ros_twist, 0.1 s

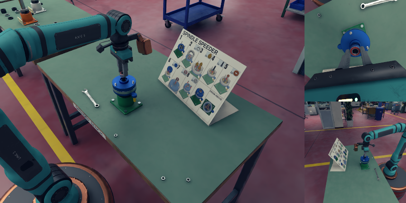R 515 113 194, 0 0 -100, 0 100 0, 31. Camera 118 -678 789, 43 61 -66, 82 -58 -1

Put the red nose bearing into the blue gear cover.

twist: {linear: {x: 0.004, y: 0.000, z: 0.028}, angular: {x: 0.00, y: 0.00, z: 0.00}}
gripper: {position: 0.046}
